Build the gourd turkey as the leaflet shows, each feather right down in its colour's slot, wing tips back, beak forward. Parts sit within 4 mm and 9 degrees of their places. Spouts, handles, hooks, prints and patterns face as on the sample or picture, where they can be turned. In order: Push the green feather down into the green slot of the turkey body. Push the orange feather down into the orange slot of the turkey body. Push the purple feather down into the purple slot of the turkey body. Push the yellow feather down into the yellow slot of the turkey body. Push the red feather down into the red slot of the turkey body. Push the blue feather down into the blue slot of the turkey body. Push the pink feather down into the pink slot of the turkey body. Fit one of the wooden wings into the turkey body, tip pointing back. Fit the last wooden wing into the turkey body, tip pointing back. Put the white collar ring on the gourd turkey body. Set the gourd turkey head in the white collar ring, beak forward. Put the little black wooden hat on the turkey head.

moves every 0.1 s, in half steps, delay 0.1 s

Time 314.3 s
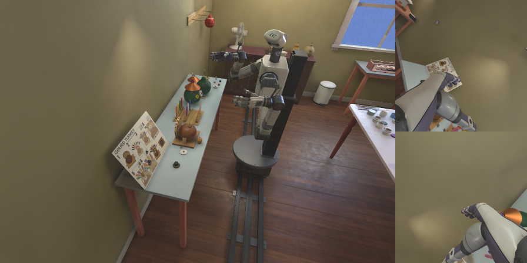C539 R542637657437484424422511562096t515488623i521606624m504606625r487607622l472604602e592709725 L567649528424495565565497576096t515512623i521394624m504394625r487393622l472396602e621731540

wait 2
Li501500500r500511501l500502501
Li502500500m501500500r500542494l502524507
Lm502500500r502564467l506554496
Li502500500r503552448l507562468
Lr502524454l504539454
Lr501504475l502512462
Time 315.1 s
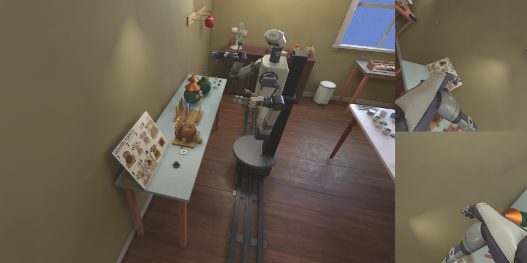C539 R542637657437484424422511562096t515488623i521606624m504606625r487607622l472604602e592709725 L567649528424495565565497576096t515512623i523395624m505394625r488448604l476435606e621731540

Ll500499483
Lr500500498
R500496500 L500496500r500500498
R500488500e500488500 L500488500l501500499e500488500
R500474500e500474500 L500476500e501474502
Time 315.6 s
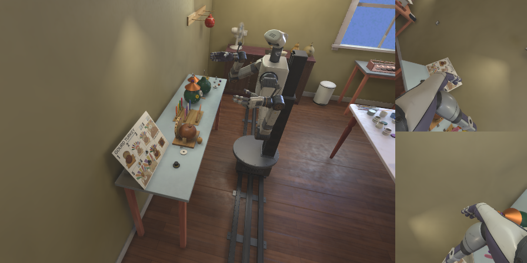C539 R542637657437484424422511562096t515488623i521606624m504606625r487607622l472604602e592709725 L567648528424495565565497576096t515512623i524395624m506394625r490460567l478461561e621731539

R500462500e503460501 L500462500e501460504
R500452500e498452501 L500450500e499452498
R500440500e492444496 L500440500e498444488
R500442500e492446496 L500444500e499446490
R500450500e497450499 L500450500e501452496
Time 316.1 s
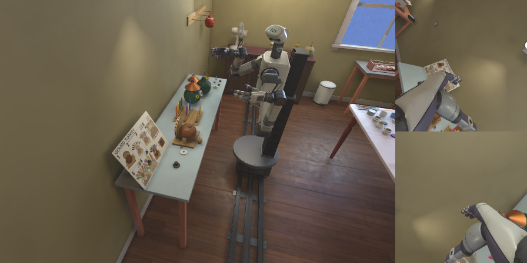C539 R542629657437484424422511562096t515488623i521606624m504606625r487607622l472604602e591700725 L567640528424495565565497576096t515512623i524395624m506394625r490460566l479461560e621721538

R500454500e500454500 L500454500e500454500
R500452500e500454500 L500452500e500452500
R500452500e499452498 L500452500e500452500
R500456500e503454501 L500454500e501454502
R500456500e503456501 L500454500e499454503
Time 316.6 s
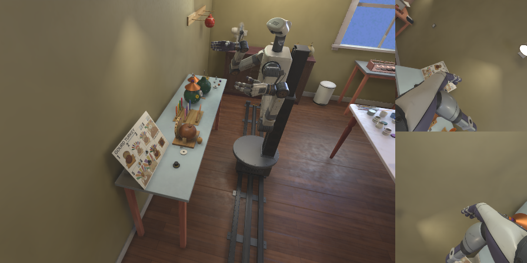C539 R542615657437484424422511562096t515488623i521606624m504606625r487607622l472604602e590688724 L567627528424495565565497576096t515512623i524395624m506394625r490460566l479461560e621710538

R500454500e503454501 L500454500e499454503
R500450500e499450498 L500450500e500450500
R500450500e500450500 L500452500e500452500
R500452500e500452500 L500452500e500452500
R500454500e500454500 L500454500e501454502
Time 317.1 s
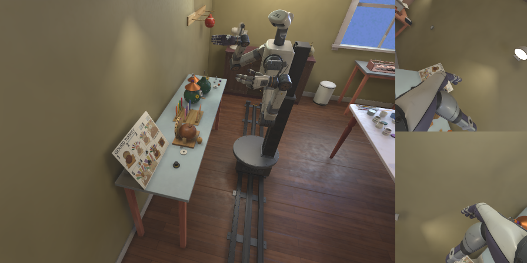C539 R542604657437484424422511562096t515488623i521606624m504606625r487607622l472604602e590677724 L567615528424495565565497576096t515512623i524395624m506394625r490460566l479461560e621698538

R500454500e500454500 L500454500e500454500
R500456500e503456501 L500458500e501456504
R500466500e510464505 L500466500e500462515
R500482500e512480505 L500480500e500478515
hold
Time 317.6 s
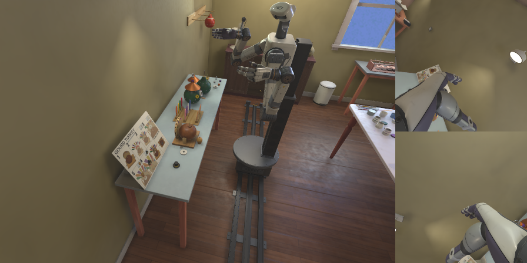C539 R542593657437484424422511562096t515488623i521606624m504606625r487607622l472604602e591666725 L567605528424495565565497576096t515512623i524395624m506394625r490460566l479461560e621688539

L500500500
hold
hold
hold
hold
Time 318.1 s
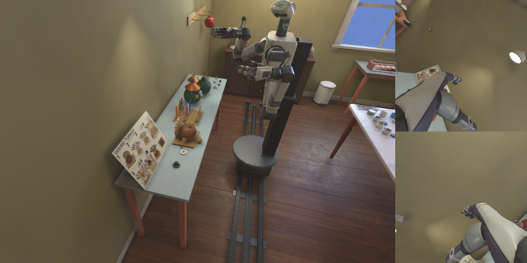C539 R542593657437484424422511562096t515488623i521606624m504606625r487607622l472604602e592665725 L567605528424495565565497576096t515512623i524395624m506394625r490460566l479461560e621687540

B500505494
B500514482
B500526468
B499537456
B497546446
B495554436
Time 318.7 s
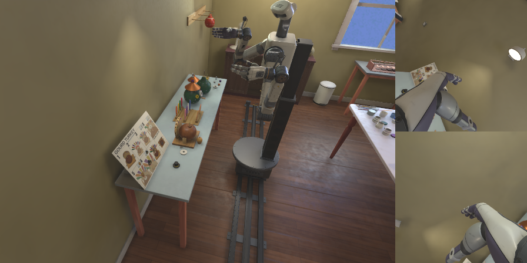C539 R542593658432484429427512567096t515488623i521606624m504606625r487607622l472604602e597665721 L557604527430495571571497570096t515512623i524395624m506394625r490460566l479461560e611687534

B493560428
B489565423
B484567420
B480566419
B477565420
